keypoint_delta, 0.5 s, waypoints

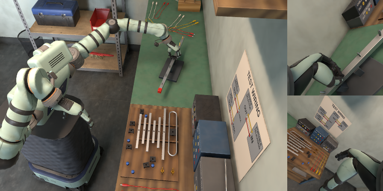R -226 679 473, 0 100 0, 95 0 -30, 81, tips 13 -10 103, 18 89 104, 3 90 105. L 187 1021 1205, 2 100 0, -94 2 35, 23, tips 12 -22 104, 17 -57 105, 3 -58 105. Base. Camera 1134, 0 76 65, 100 1 0

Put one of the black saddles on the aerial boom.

R500500500500500500500500500t500500500i500500500 L500512500513499494486499504t502478492i500515495m500507498
